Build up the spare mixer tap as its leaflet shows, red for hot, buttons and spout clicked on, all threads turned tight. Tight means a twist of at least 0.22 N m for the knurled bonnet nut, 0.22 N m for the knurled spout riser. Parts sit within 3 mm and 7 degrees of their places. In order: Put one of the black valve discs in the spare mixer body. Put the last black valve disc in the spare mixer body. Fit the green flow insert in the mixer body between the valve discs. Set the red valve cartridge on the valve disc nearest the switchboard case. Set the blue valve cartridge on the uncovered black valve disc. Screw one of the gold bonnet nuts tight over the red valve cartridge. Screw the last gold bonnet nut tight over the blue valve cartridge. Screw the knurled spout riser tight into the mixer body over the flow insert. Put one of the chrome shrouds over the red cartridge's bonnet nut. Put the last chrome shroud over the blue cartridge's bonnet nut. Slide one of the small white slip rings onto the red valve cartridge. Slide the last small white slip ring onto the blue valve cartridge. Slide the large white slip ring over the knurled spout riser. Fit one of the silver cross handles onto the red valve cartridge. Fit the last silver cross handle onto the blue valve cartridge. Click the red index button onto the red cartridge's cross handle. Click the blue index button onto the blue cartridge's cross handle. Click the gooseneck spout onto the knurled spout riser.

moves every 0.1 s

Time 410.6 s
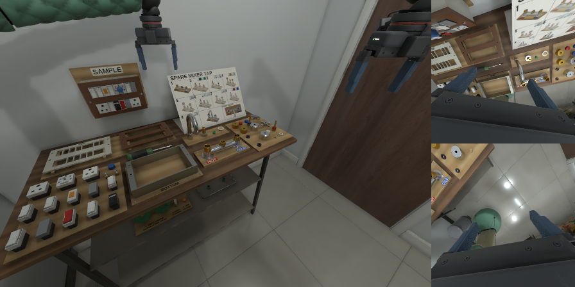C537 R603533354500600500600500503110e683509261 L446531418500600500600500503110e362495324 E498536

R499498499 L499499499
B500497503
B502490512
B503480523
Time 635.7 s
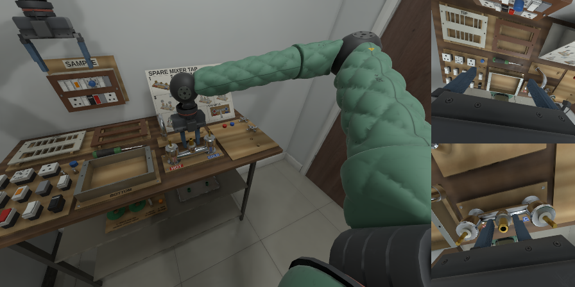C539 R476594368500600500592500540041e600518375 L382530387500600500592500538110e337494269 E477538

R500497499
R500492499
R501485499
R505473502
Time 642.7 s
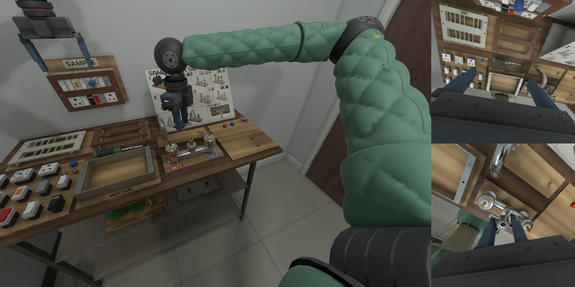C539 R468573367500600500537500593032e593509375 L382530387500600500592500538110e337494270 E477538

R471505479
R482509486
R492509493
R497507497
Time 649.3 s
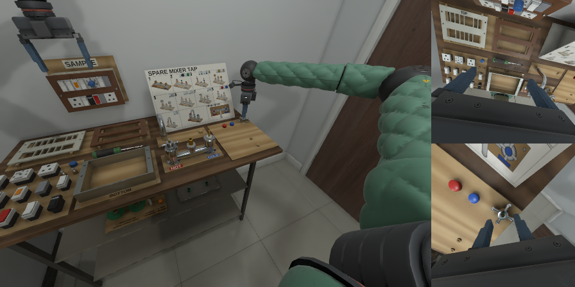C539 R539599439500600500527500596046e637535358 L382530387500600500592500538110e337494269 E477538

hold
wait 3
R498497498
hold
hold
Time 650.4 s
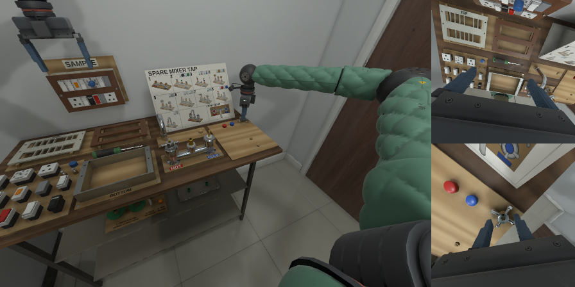C539 R538604439500600500528500596046e637537359 L382530387500600500592500538110e337494269 E477538

R500515499
R500511499e491502507
R499505499
R499501499
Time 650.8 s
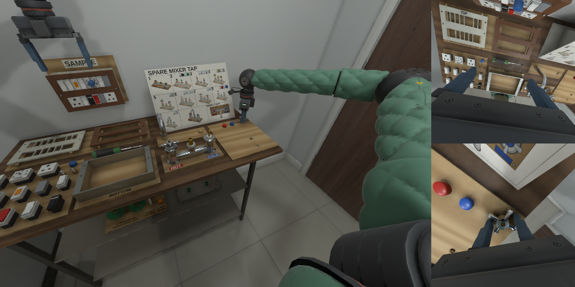C539 R538608439500600500528500596046e636537359 L382530387500600500592500538110e337494269 E477538

hold
hold
R500498498500500500475
hold
hold
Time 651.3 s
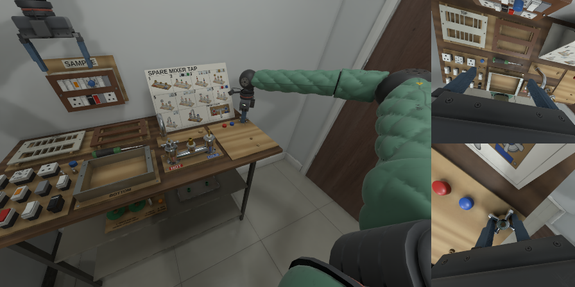C539 R538609439500600500528500596033e636537359 L382530387500600500592500538110e337494269 E477538

R499498499
R499497499
R499492499
R499485498
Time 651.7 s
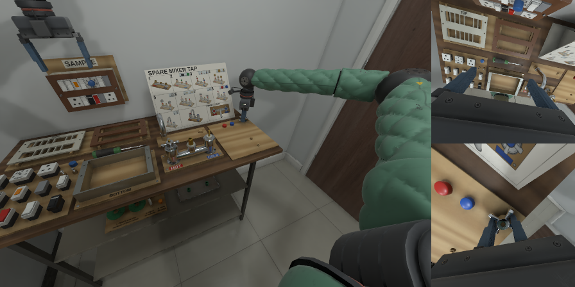C539 R538607439500600500528500596032e636537359 L382530387500600500592500538110e337494269 E477538

R495474491
R488466482
R480466471500501499500e494489503
R474471462500502499500e492487504
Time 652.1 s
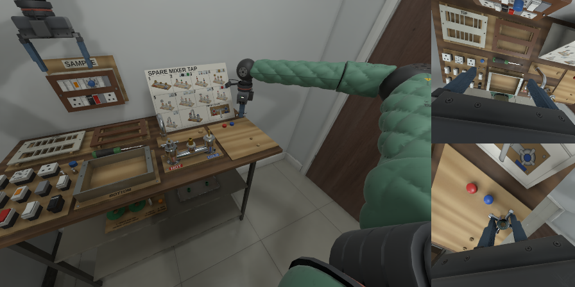C539 R532595431500600501529499596032e637534358 L382530387500600500592500538110e336494269 E477538

R471478457500502500500e491490505
R470482456499502500500e490492506
R469484456499502500500e487491508
R468484455
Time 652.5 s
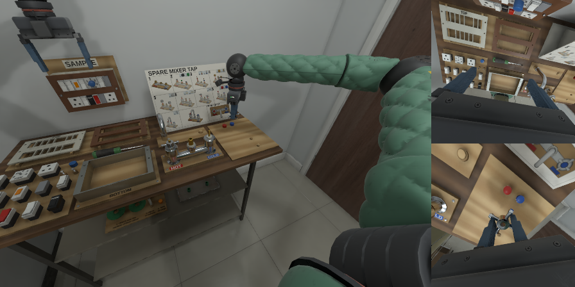C539 R520588413501600500532499595032e635530359 L382530387500600500592500538110e337494269 E477538

R468484455500501500500
R469484455500502501500
R469483455e481488510
R469483455499502500500e479485511
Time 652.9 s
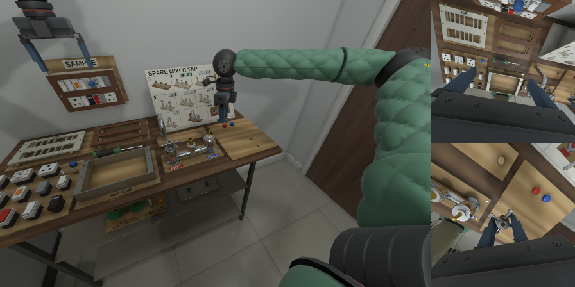C539 R507582394500600501534499594032e630525361 L382530387500600500592500538110e337494269 E477538

R470484457e476485512
R471485458500502500500e475487512
R476488466e478491511
R482493474e482493509
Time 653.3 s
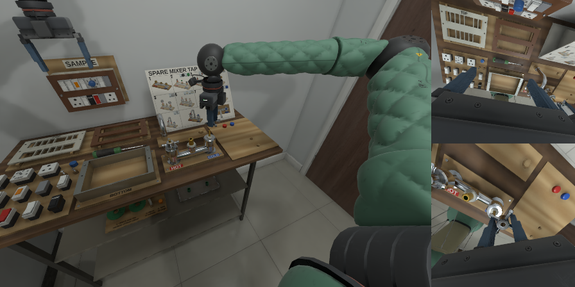C539 R496577379500600501536499593032e622519365 L382530387500600500592500538110e337494270 E477538

R488498482
R494500490
R498501495
R499501498
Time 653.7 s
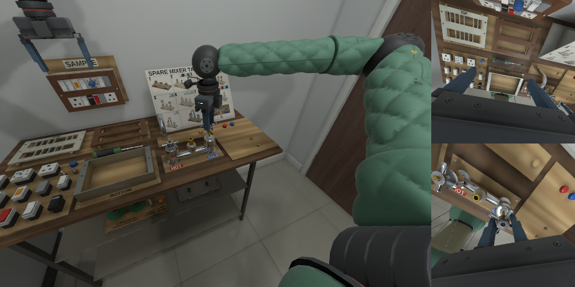C539 R493578375500600500536500593032e619518366 L382530387500600500592500538110e337494270 E477538

hold
hold
hold
R500504499500501500500
R500508499
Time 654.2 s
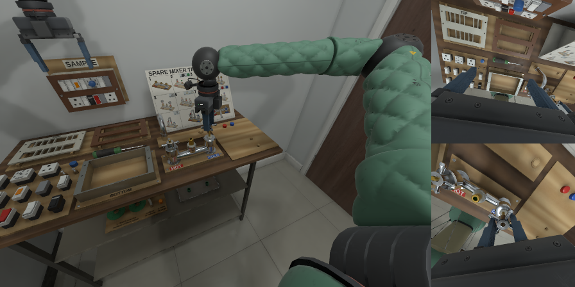C539 R493580376500600500537500593032e619518366 L382530387500600500592500538110e337494270 E477538

R500508499
R500505499
R500503498
R500502498
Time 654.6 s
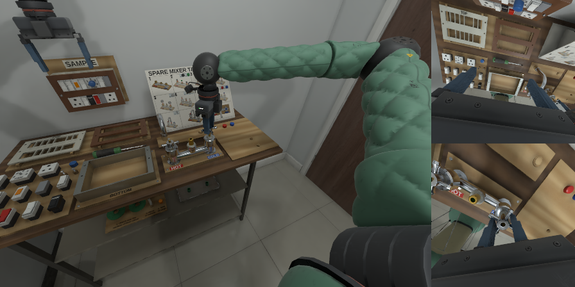C539 R493582376500600500537500593032e619520367 L382530387500600500592500538110e337494269 E477538

hold
hold
hold
R500504499
R500510499
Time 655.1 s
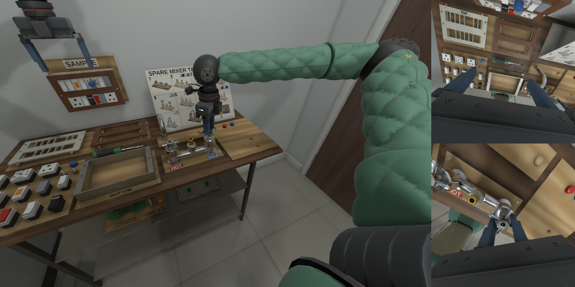C539 R494584376500600500537500593032e619521367 L382530387500600500592500538110e337494270 E477538

R500511499
R499509499
R499505499
R500502498500500500510
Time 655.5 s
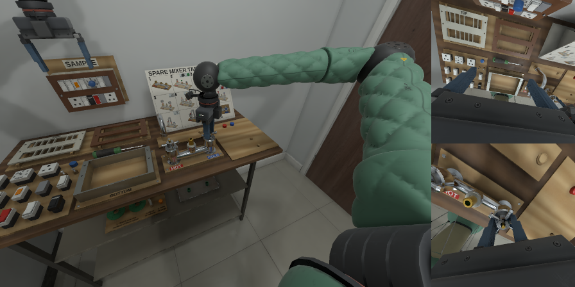C539 R493588376500600500537500593032e619523368 L382530387500600500592500538110e337494269 E477538

R500499498500500500509
hold
hold
R499498499
R499492499e497495501
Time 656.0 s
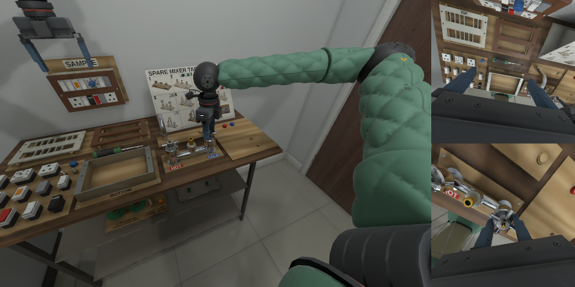C539 R493588376500600500537500593041e619523368 L382530387500600500592500538110e337494270 E477538

R500485501
R504476508
R508473519500502500495
R513483533500513500500
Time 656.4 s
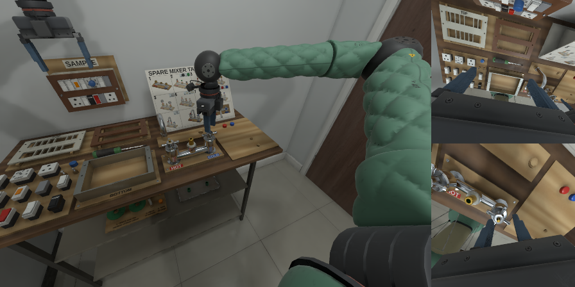C539 R495580380500600500538500593041e621520366 L382530387500600500592500538110e337494270 E477538

R516498545500525500500e504504499
R518511549500528500500e503507500
R518516548501526500500e501509502
R518519548501524500500e499513504
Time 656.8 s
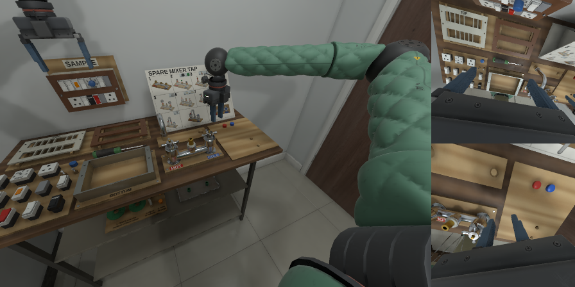C539 R502583399500600499568500573036e624522364 L382530387500600500592500538110e337494270 E477538

R517519547501523500500e497511505
R517521544500522500500e494511506
R516520541501522499500
R512519531501516499500
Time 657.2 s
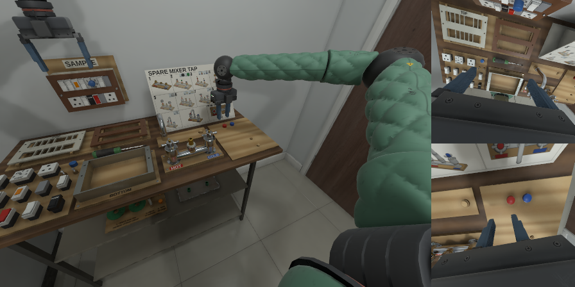C539 R510592419500600499588500547036e624526365 L382530387500600500592500538110e337494269 E477538

R507517520501509500500
R503513510
R501507503
R500504500
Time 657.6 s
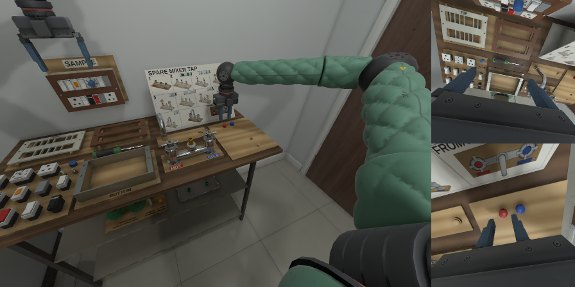C539 R512598425500600500592500540036e624529366 L382530387500600500592500538110e337494269 E477538

hold
R499499499
hold
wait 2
R500497498500506500500
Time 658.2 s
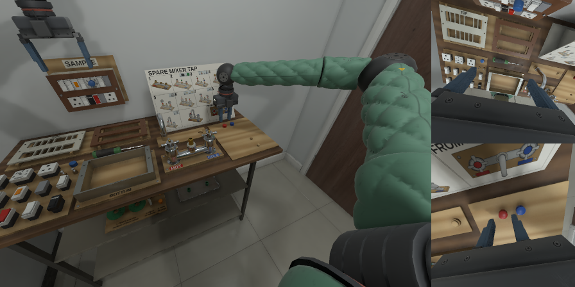C539 R512599425500600500592500540036e624529366 L382530387500600500592500538110e337494269 E477538

R500496498500514500500e492496504
R500495498500524500500
R499496498500533500500
R500499499500534500500
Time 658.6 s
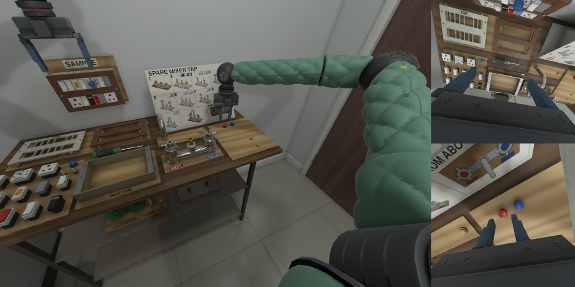C539 R512598425500600500600500507036e624528366 L382530387500600500592500538110e337494269 E477538

R500500499500529500500e493499504
R500502499500518500500
R500503498
R500503498
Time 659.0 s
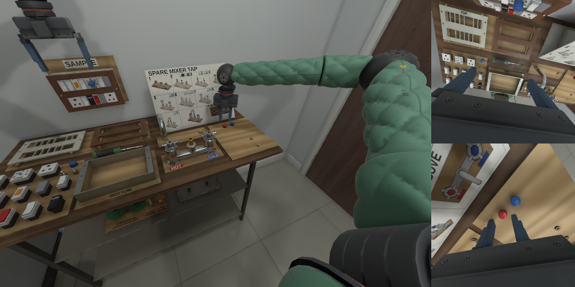C539 R512600425500600500598500479036e624528366 L382530387500600500592500538110e337494269 E477538

R500502499
R499505499
R499510499
R500514498
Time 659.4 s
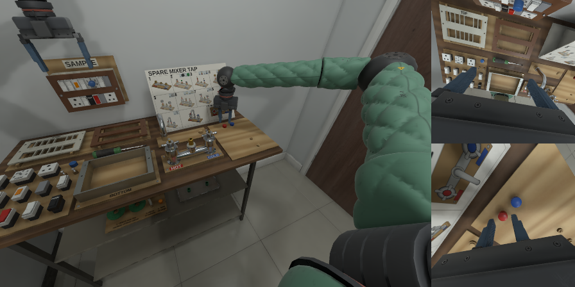C539 R512603425500600500598500480036e623529366 L382530387500600500592500538110e337494269 E477538

R500514499
R500510499
R499506499
hold
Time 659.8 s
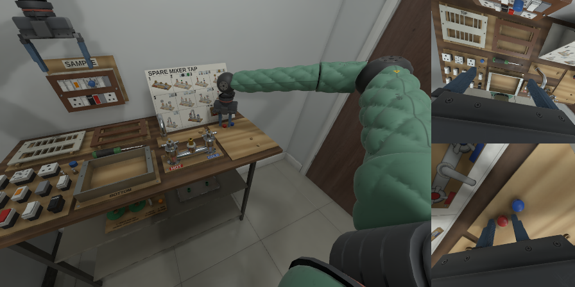C539 R512608425500600500598500480036e623531367 L382530387500600500592500538110e337494269 E477538

R500500498501500500465
hold
hold
hold
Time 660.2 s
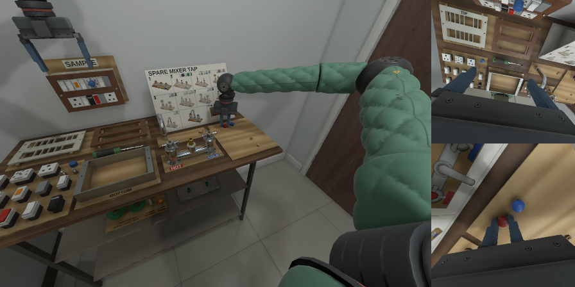C539 R512609425500600500598500480022e624531367 L382530387500600500592500538110e337494269 E477538

R499497499
R499492499
R497486496500499500500
R488482485500496500500e489493505
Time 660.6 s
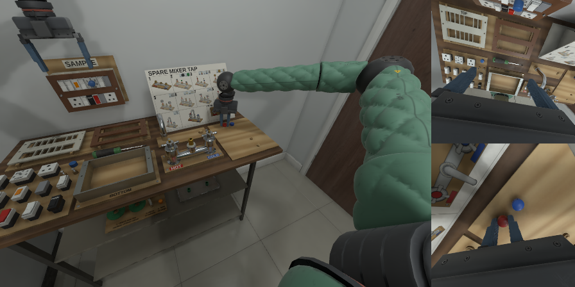C539 R512606424500600500598500480022e624531367 L382530387500600500592500538110e337494269 E477538

R478481472500493499500e484489507
R471480464500491499500e482488508
R467480460500489500500e480490509
R465479458499489500500e478490510
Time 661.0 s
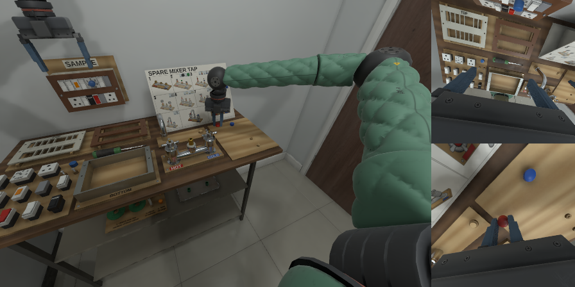C539 R501599411500600501600500493022e619525368 L382530387500600500592500538110e337494269 E477538

R466480457499489500500e474490511
R466480458500489500500e473489511
R466480458500489500500e473487510
R466480458499489500500e471487510
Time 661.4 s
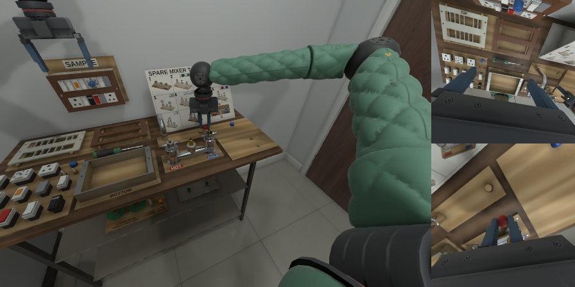C539 R486591394500600501600500509022e610519371 L382530387500600500592500538110e337494269 E477538

R466480457499488500500
R466479458500489500500
R467481459500489500500e465487509
R467480459500489500500e463486508
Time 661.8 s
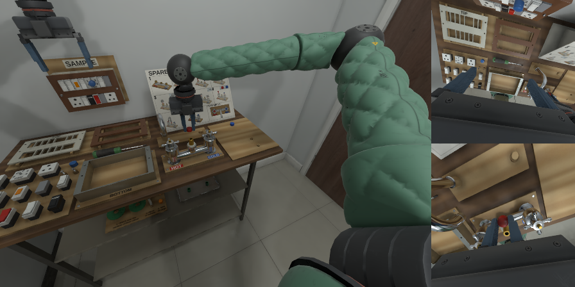C539 R472583377500600500597499525022e598513375 L382530387500600500592500538110e337494269 E477538

R468481460500489500500e463488508
R474485467499491501500e468492506
R480490474499492501500
R488496483
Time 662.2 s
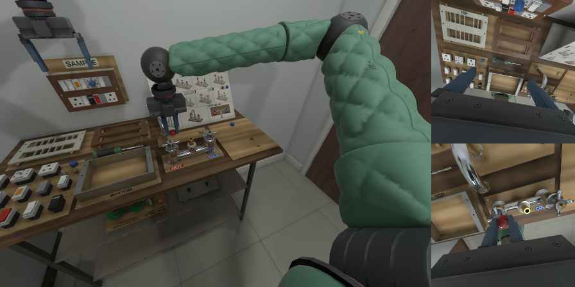C539 R461577363500600500592500538022e586507377 L382530387500600500592500538110e338494270 E477538

R493500490
R498502495500500500500
R500502498
hold
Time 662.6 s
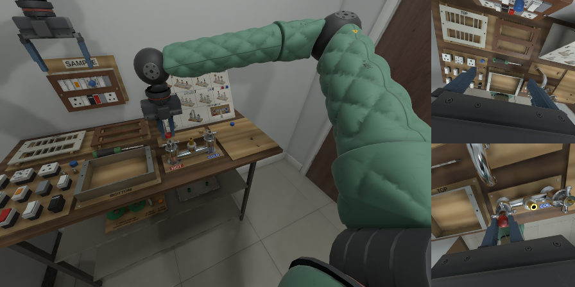C539 R459578360500600500592500540022e583507377 L382530387500600500592500538110e337494269 E477538

hold
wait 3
R502499500
hold
R502499499
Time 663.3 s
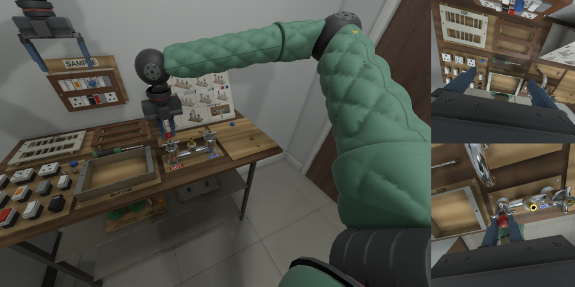C539 R459578361500600500592500539022e583507377 L382530387500600500592500538110e337494269 E477538

hold
hold
R500503499
R500508499
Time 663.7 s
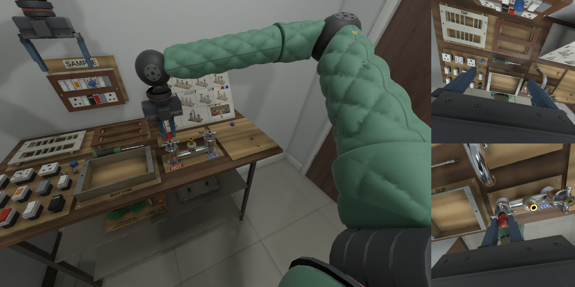C539 R459580361500600500592500540022e583508377 L382530387500600500592500538110e337494270 E477538

R500508500
R500505500
R501503499
R501503499
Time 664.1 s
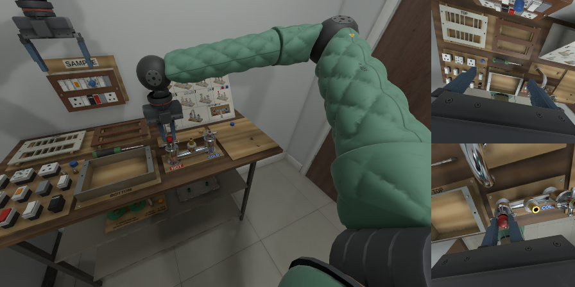C539 R459582361500600500592500540022e583509378 L382530387500600500592500538110e337494269 E477538

hold
hold
hold
R501502499
R501506499
